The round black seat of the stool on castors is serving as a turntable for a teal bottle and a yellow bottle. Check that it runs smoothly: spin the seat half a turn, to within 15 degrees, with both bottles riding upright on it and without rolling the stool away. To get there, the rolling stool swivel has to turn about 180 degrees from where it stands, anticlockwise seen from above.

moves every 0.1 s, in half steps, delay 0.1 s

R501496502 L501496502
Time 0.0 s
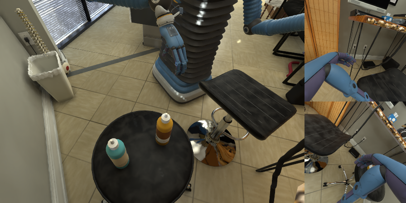C551 R522597384500600500548500412116t515473639i523611642m506611642r489611637e404544466 L682592382430558459447497585116t515527639i523389642m506389642r489389637e686623529

Rt508505502i500504499m500501500
Rt539529504i501518493m500510500r500505499
Rt567567490i502529487m499533495r498520496
Rt561599465i503539475m499541490r495534489
Rt515609446i502524483m498541482r493539480
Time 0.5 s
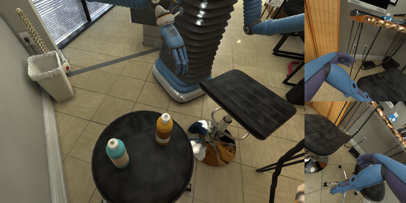C551 R522597384500600500548500412109t559503642i524629635m506626642r489620636e404544466 L682592382430558459447497585116t515527639i523389642m506389642r489389637e687622529

Rt481578457i501512490m499526483r495524484
Ri501508492m499512489r498512490
Rt484511496i499501500m500501498r499505495
Rt494492507i492475520m499465521r500489509
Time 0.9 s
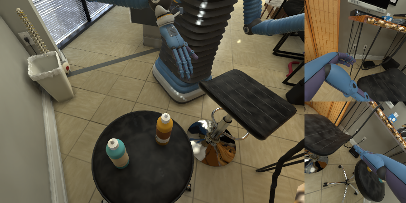C551 R522597384500600500548500412032t571615586i526656616m504668622r482658617e404544466 L682592382430558459448497585116t515527639i523389642m506389642r489389637e687622529

Rt492474514i488424535m499406519r503435526
Rt481457513i491405525m502377472r507385497
Rt465447501i498419504m503411438r508394446
Rt468458493i501460495m503466445r507445436
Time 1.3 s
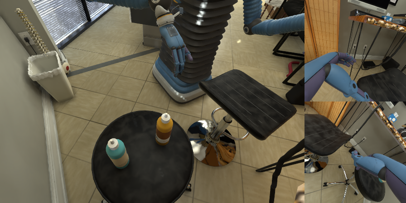C551 R522598384500600500548500412000t557592599i515586649m503568636r485586639e404544466 L682592382430558459448497585116t515527639i523389642m506389642r489389637e687622529

Rt478474492r502489463
Rt491490495i500495498m500501495
Rt496495498m500500498r500501494
R501496495497502499500
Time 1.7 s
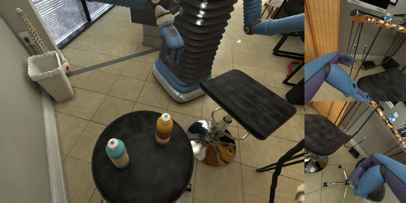C551 R522597384500600500548500412000t523549591i516545644m506534582r491531575e404544466 L682592382430558459448497585116t515527639i523389642m506389642r489389637e687622529

R506498483495506499500
R512500465489514497500
R518500443484520496500
R524500430483524494500e519504438
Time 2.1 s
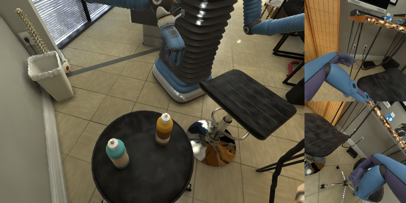C551 R523598379501600496543496410000t522547590i516542643m506534580r491532571e405545463 L682592382430558459447497585116t515527639i523389642m506389642r489389637e687622529

R526500422483526494500e524500426
R525498428484524496500e523482420
R520498440486518496500e519472429
R516496449488516495500e522490446
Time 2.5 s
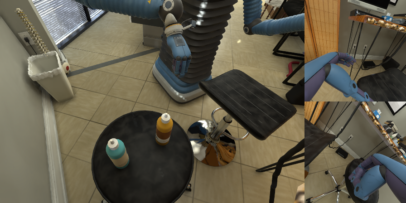C551 R529599362503599484526484405000t522547590i516542643m506534580r491532571e410543448 L682592382430559459448497585116t515527639i523389642m506389642r489389637e687622529

R516496451489516497500
R517498450492516498500e531552470 L499498503
R518498448492516498500e539584484
R517498446491516496500
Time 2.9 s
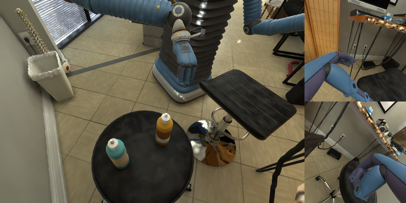C551 R532599350503597477514476404000t522547590i516542643m506534580r491532571e415546438 L682592382430558459447497585116t515527639i523389642m506389642r489389637e686623529

R520498435489518497500
R524496421489522497500
R529498414489526497500
R527500410489526497500e589586458 L501496502
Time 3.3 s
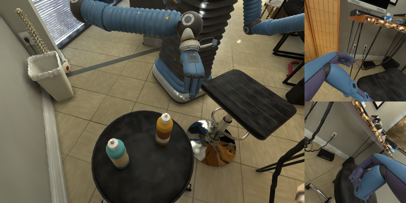C551 R536599335501595470500470405000t522547590i516542643m506534580r491532571e427566433 L681592382430559459447497585116t515527639i523389642m506389642r489389637e686622530

R523500408490528499500e591572454
R520500407490528499500e594564455
R518504408492528498500e595556456
R512510410492530498500e593546457
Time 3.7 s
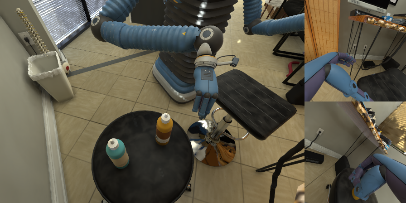C551 R541600315496593464480464409000t522547590i516542643m506534580r491532571e447582424 L682592382430558459447497585116t515527639i523389642m506389642r489389637e687622529

R503516410495532499500e590538459
R495522412495532499500e586530461
R483532424497532499500
R470540436497530499500
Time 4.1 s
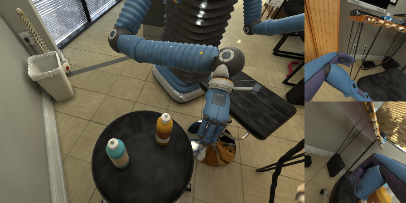C551 R542604295489592463459462417000t522547590i516542643m506534580r491532571e466589414 L682592382430559459447497585116t515527639i523389642m506389642r489389637e686623530

R457546458499526498500
R453546479499522498500
R459536494500516500500
R472522500500510500500
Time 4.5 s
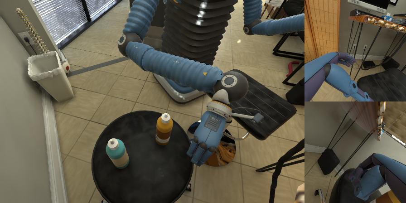C551 R534614285483592466443463427000t522547590i516542643m506534580r491532571e474593412 L682592382430558459447497585116t515527639i523389642m506389642r489389637e686623530

R485508502
R495500503498502501500
hold
hold
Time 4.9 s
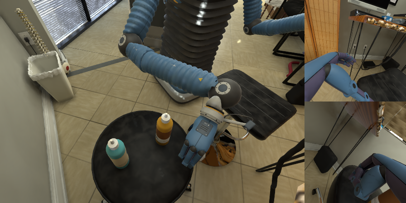C551 R531617284482592466440462429000t522547590i516542643m506534580r491532571e474594413 L682592382430558459447497585116t515527639i523389642m506389642r489389637e686623530

hold
hold
R499494503e498496497
R500492504
hold
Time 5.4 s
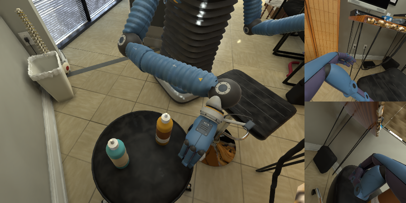C551 R530617285482592466440462430000t522547590i516542643m506534580r491532571e474594413 L681592382430558459448497585116t515527639i523389642m506389642r489389637e686623529

hold
R501496502
R501508502
R503522501
R503530501
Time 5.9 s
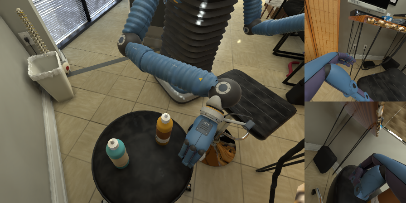C551 R530618285482592466440462430000t522547590i516542643m506534580r491532571e474594413 L682592382430558459447497585116t515527639i523389642m506389642r489389637e686623529

R503530501
R501522502500498500500
R499514503
hold
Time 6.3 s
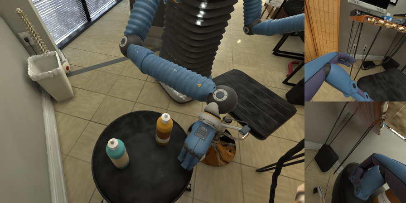C551 R531624285482592466440462429000t522547590i516542642m506534580r491532571e475596415 L682592382430558459447497585116t515527639i523389642m506389642r489389637e686623529

Ri500499500
hold
hold
R502510511503500501500
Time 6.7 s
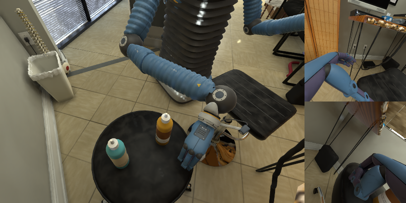C551 R531624285482592466440462429000t522547590i516542642m506534580r491532571e475596415 L682592382430558459447497585116t515527639i523389642m506389642r489389637e686623529

R505510520503498501500
R509510536502496499500e484504516
R511510551502494499500i500498499
R510510568503494498500
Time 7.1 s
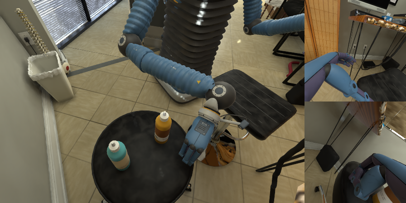C551 R533624290483592465442462428000t522547590i515543643m506534581r491532571e473596417 L682592382430558459448497585116t515527639i523389642m506389642r489389637e686623529

R505510580503492498500
R496508585504492500500e452504544
R489508585504494500500i500498500e449500544
R480508586505496497500e447496547
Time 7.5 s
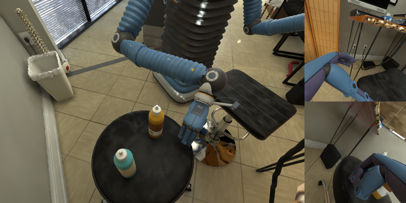C551 R533624306486593465446464424000t522547590i516542642m506534581r491532571e464597425 L682592382430558459447497585116t515527639i523389642m506389642r489389637e686623529

R472508583e443494549
R463508579e443488549
R454508576504500500500i499499500e441484550
R445508569504502500500e440480551
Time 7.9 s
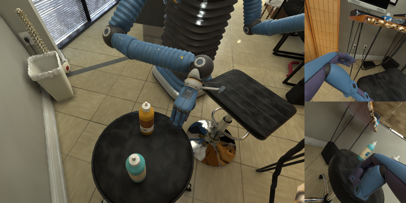C551 R527624322488593466446465423000t522547590i516541642m506534580r491532571e451595435 L682592382430558459447497585116t515527639i523389642m506389642r489389637e686623529

R438508561504504500500e440476549
R434508554503506498500i499501501e442470548
R428508547502508499500e443466549
R423508538503508501500i499502501e447466547
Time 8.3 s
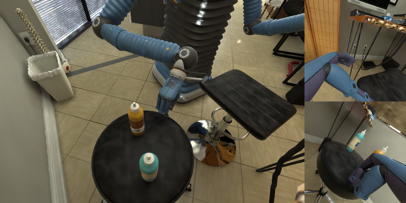C551 R514624334488594468443467424000t522547590i516540641m506534580r491532571e438589446 L682592382430558459447497585116t515527639i523389642m506389642r489389637e686623529

R419508531503508501500i499503501e449466544
R415508522503508501500i498504502e454466541
R414508511501508502500i498505502e459466538
R415508501500508500500e466468534
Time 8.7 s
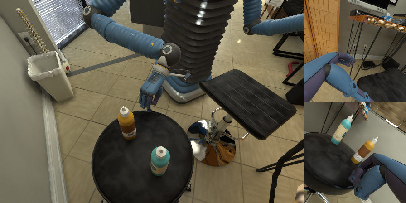C551 R497624340487594469439468427000t522547590i516538641m506534580r491532571e426581455 L682592382430558459447497585116t515527639i523389642m506389642r489389637e686623529

R414508492500508500500i498507503e472472528
R416508482498508501500e477476520
R419506473e482480513
R423506464498504501500i497509504e489484504
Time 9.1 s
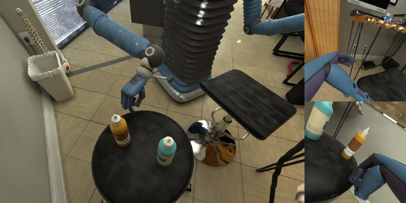C551 R479625337486594469436467431000t522547590i516537640m506534580r491532571e419574462 L682592382430558459448497585116t515527639i523389642m506389642r489389637e686622529

R427508454i497510505e494486497
R435508448497500502500i497510505e497486488
R443508445i497510505e499490482
R455508447498498501500i497509504e503494477
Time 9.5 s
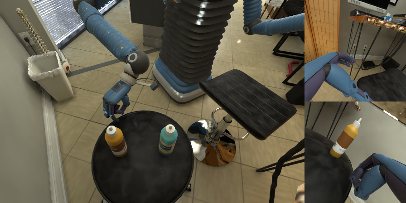C551 R465624327485593467435466432000t522547590i515542642m506534580r491532571e416569462 L682592382430558459447497585116t515527639i523389642m506389642r489389637e686622529

R466508453498496501500e504496479
R476508467e504498484
R484506481
R493490495500500500500
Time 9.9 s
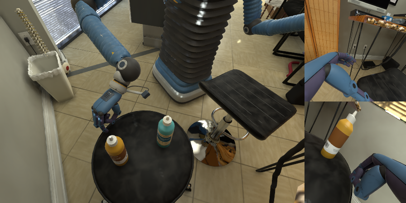C551 R458624317485593466437465431000t522547590i515546644m506534581r491532571e416567457 L682592382430558459447497585116t515527639i523389642m506389642r489389637e686623529

R494470506i499503501
R495442526i500498499e482476517
R493426548i501494497e474472536
R490432566e477484555
